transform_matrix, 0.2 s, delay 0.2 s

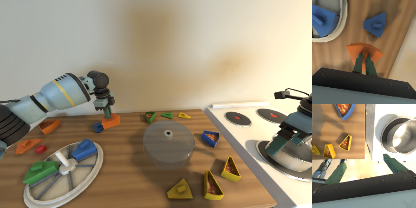R 449 -350 198, 0 -1 -100, 45 -89 1, 110. L 594 343 117, 1 1 -100, 99 13 1, 11. Base. Camera 182 14 478, 84 13 -53, 15 -99 0
right matrix: 0.892 0.452 0.005 0.449 0.452 -0.892 -0.009 -0.350 0.000 0.011 -1.000 0.198; gripper: 0.110
left matrix: -0.133 0.991 0.010 0.594 0.991 0.133 0.007 0.343 0.006 0.011 -1.000 0.117; gripper: 0.011
base: 0.000 0.000 0.000

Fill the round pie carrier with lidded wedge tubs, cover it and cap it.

right matrix: 0.892 0.452 0.005 0.449 0.452 -0.892 -0.010 -0.351 0.000 0.011 -1.000 0.197
left matrix: 0.101 0.995 0.007 0.517 0.995 -0.101 0.004 0.427 0.005 0.007 -1.000 0.142; gripper: 0.000
